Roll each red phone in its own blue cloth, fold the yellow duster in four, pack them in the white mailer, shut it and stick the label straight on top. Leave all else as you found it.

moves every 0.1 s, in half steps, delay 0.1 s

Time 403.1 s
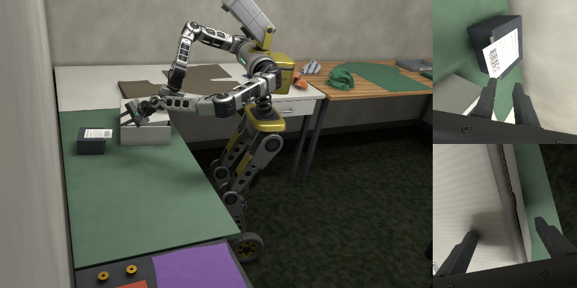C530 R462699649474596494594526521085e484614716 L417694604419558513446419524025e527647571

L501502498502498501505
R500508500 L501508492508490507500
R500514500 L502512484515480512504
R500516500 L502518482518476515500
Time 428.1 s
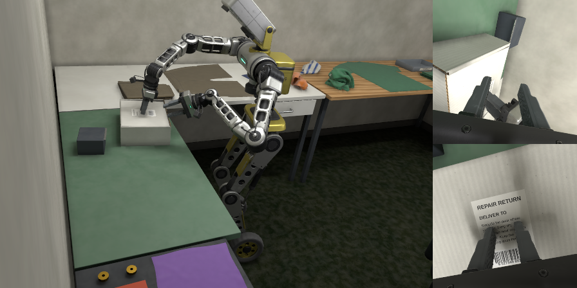C530 R435703652476597494477500597029e482629715 L467682616409541499459409490041e563680569

L516494431
L511498451
L505500474
hold
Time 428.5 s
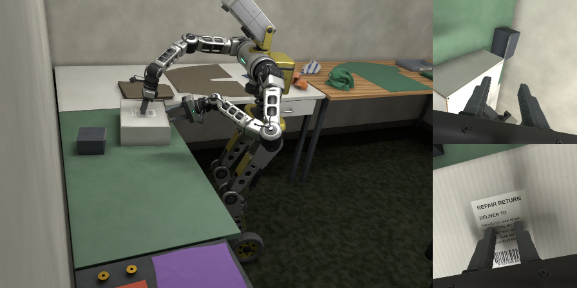C530 R435703652476597494477500597029e482629715 L470680603409541499459409490041e575668559

hold
L498502499
R502506501
R502500501
R508494501e501488504
R521490505e498478512
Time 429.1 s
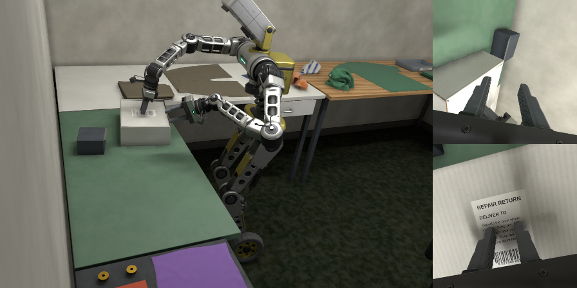C530 R435703652476597495477500597029e482629715 L470681603409541499459409490041e576667558

R533492510e496478522
R537500509e497482520
R533506510
R521510505
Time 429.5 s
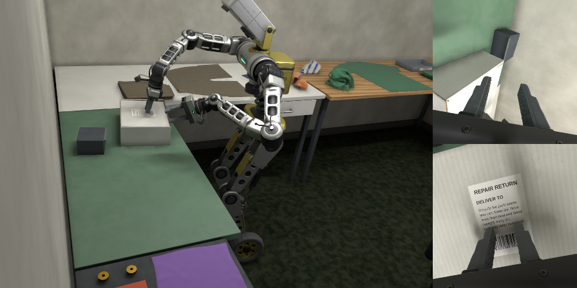C530 R441701653476597495477500597029e482625719 L470681603409541499459409490041e576667559

R510510501
R504510499
R501508498
hold
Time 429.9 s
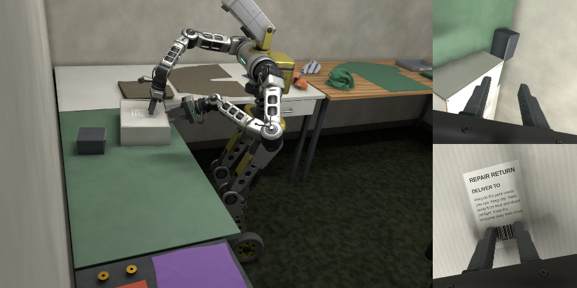C530 R444703654476597495477500597029e481624720 L470680603409541499459409490041e576667558

hold
hold
R501496498
R502482501500500500512
R503458510
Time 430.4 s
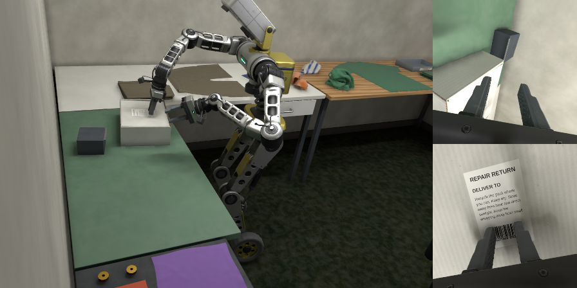C530 R444702654477597495477500597034e481625720 L470681603409541499459409490041e576667559

R505442521500500500514
R511436542e503452550
R516440561500500500508e506448568
R519454579e508458584
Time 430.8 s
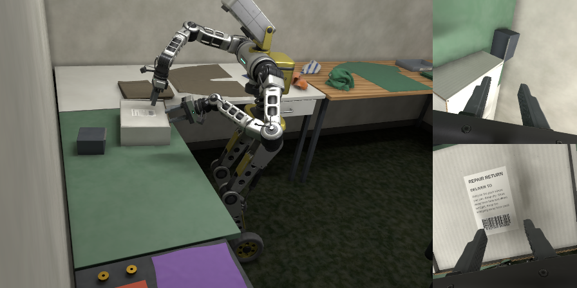C530 R446690661476597495477500597062e482617727 L470681603409541499459409490041e576667558

R520470588501500498507e512472591 L499500502
R520478594501500498500e518478593
R520480594501500498508e524482593 L500500500
R521480595e529486591
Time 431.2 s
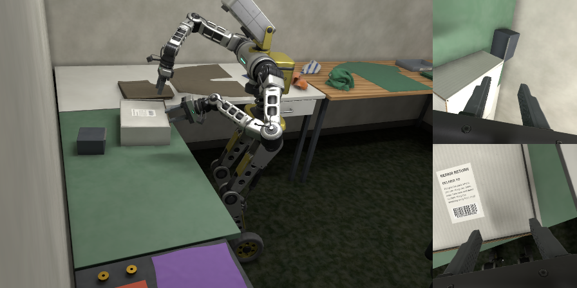C530 R451683680476597494477500597077e484610746 L470681603409541499459409490041e576667559

R521478595500500500508
R521478595
R521482590503500499504
R516488569503500499500
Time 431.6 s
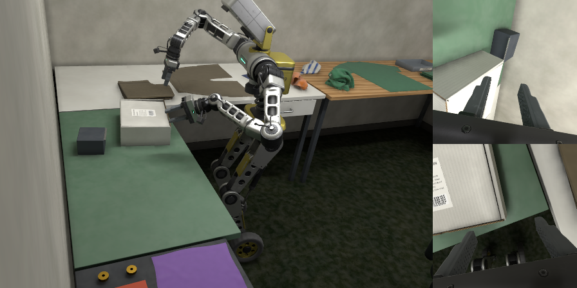C530 R455678700476597494477501597090e492608767 L470680603409541499459409490041e576667558

R509496546
R505500523
hold
hold
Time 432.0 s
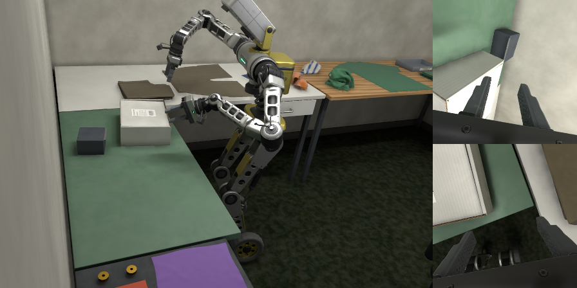C530 R457677709476597494477500597090e498609777 L470681603409541499459409490041e576667558

R500500500
hold
hold
hold
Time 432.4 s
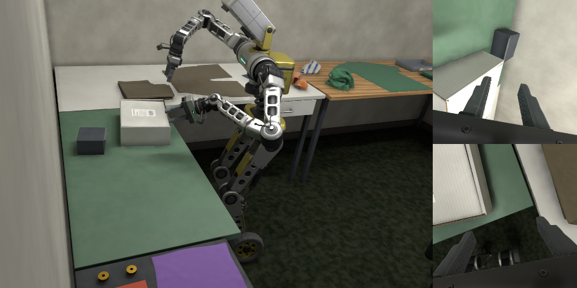C530 R457677709476597495477500597090e498609777 L470681603409541499459409490041e576667559

hold
hold
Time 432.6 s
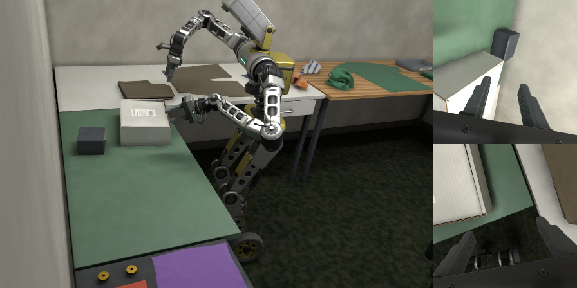C530 R457677709476597495477500597090e498609777 L470681603409541499459409490041e576667559

hold
hold
hold
hold
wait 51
done
